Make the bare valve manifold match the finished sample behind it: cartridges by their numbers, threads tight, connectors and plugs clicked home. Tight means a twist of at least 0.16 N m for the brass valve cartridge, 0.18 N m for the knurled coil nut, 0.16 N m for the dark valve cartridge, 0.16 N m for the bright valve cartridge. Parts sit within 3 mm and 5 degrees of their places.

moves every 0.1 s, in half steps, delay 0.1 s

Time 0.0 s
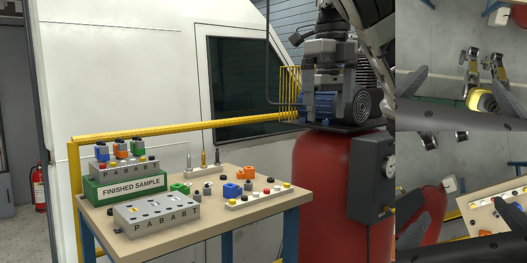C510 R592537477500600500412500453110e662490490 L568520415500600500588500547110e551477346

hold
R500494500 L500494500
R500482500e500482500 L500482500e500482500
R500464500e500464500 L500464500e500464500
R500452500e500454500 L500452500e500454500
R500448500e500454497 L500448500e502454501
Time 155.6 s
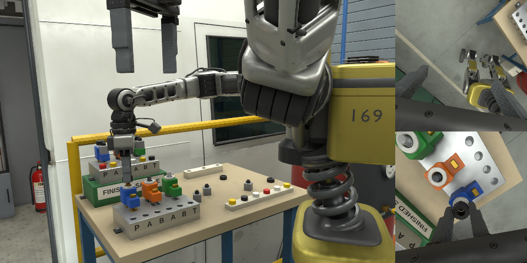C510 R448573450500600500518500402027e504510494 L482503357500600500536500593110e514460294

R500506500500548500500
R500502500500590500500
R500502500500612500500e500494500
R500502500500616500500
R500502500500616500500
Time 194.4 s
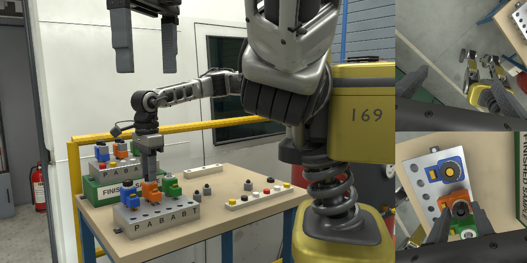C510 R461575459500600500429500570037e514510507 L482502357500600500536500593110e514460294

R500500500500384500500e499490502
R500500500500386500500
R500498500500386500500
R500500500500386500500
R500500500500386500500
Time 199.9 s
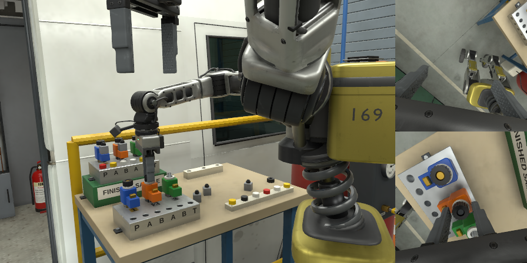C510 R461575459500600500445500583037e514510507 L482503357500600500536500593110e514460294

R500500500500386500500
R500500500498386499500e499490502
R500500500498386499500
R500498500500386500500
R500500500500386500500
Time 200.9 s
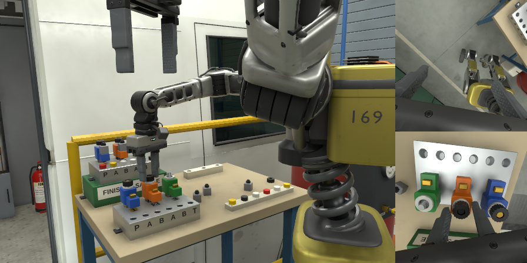C510 R461575459500600500458500409037e514509507 L482503357500600500536500593110e514460294

R500500500500394500483e500494500
R500500500500434500500
R498500499500484500500
R499500502500544500500
R499500502500590500500
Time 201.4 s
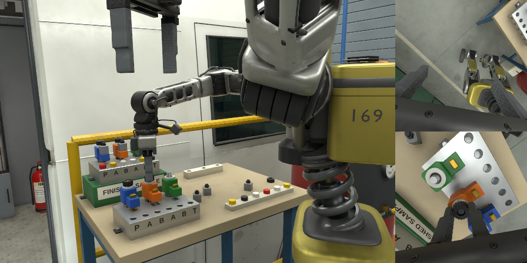C510 R461575459500600500512500401026e514509507 L482503357500600500536500593110e514460294

R499500502500610500492
R499500502500614500500
R499500502500616500500
R499500502500616500500e498498499
R499500502500614500500
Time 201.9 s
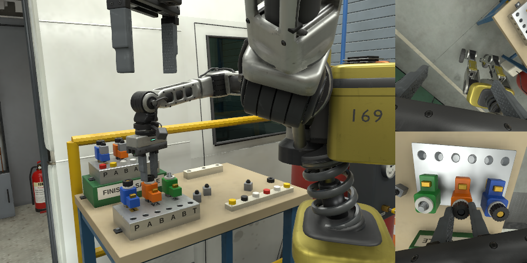C510 R461575459500600500422500438026e514509507 L482502357500600500536500593110e514460294

R499500502500614500500
R499500502500614500500
R500500500500614500500
R500500500500616500500e498496499
R499500502500616500500
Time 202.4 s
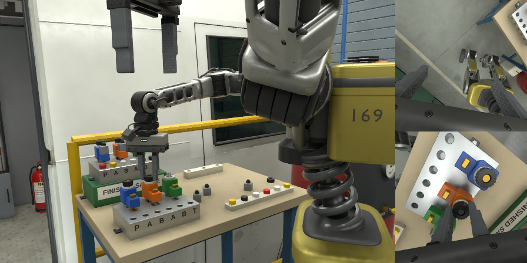C510 R461575459500600500407500538026e514510507 L482503357500600500536500593110e514460294

R499500502500614500500
R499500502500614500500
R499500502500616500500
R499500502500616500500
R499500502500614500500e497498498
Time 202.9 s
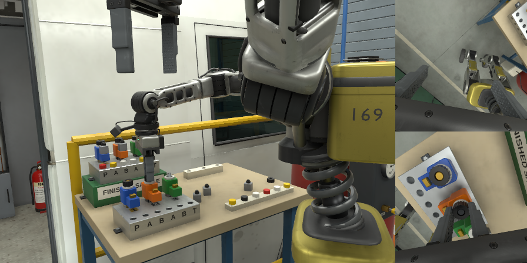C510 R461575459500600500488500599026e514510507 L482503357500600500536500593110e514460294

R499500502500614500500
R499500502500614500500
R499500502500616500500
R499500502500616500500
R500500500500618500500e497496498
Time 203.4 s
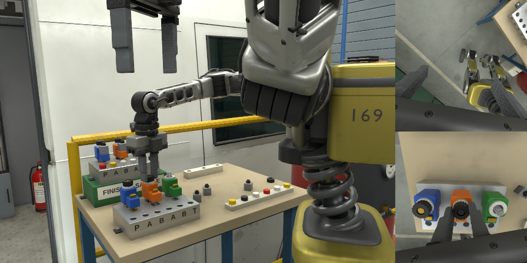C510 R461575459500600500580500560028e514511507 L482502357500600500536500593110e514460294

R501500498500618500500
R500500497500610500500
R498500499500572500500
hold
hold
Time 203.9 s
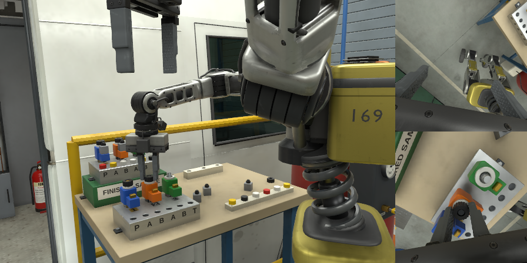C510 R461575459500600500598500481027e514510507 L482502358500600500536500593110e514460294

hold
R500500500499502502510
hold
R500500500
hold
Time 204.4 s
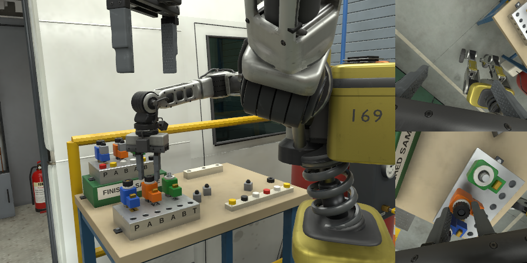C510 R461575459499600500598501480036e514510507 L482503357500600500536500593110e514460294

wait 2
R500490500
R500482500501500498500
R500476500
R503476502500496500500
R518484522500476500500
R539494547500452500506
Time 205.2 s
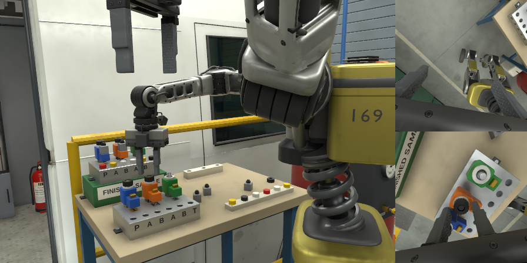C510 R462570459500600500599500483036e516508509 L482503357500600500536500593110e514460294

R562500573498426499500
R578500588500408500500
R585500596500400500500
R585500596501396498500
R585500596501396498500e621494538
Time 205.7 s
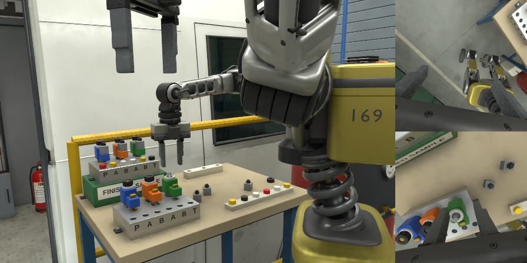C510 R480570481500600500583500556042e542508524 L482503357500600500536500593110e514460294

R585502596500396500500e624494527
R583508595500398500500
R580518592501400498500
R578540591501402498500
R578562588501404498500
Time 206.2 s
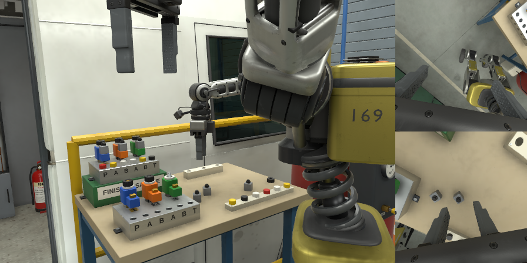C510 R502573506499600500504500600042e574509528 L482503357500600500536500593110e514460294

R578574588500406500500
R577576587500406500500
R563564571500422500500
R541542545502448501500
R520522523503472500500
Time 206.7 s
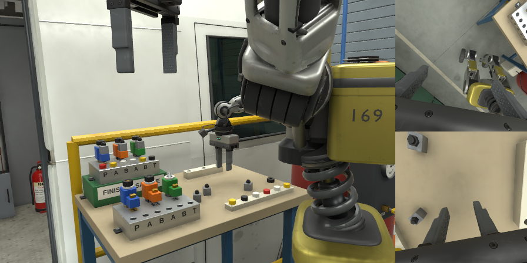C510 R521591528500600499432500574042e589510524 L482502358500600500536500593110e514460294

hold
R499500502500498500500
hold
hold
B497500494
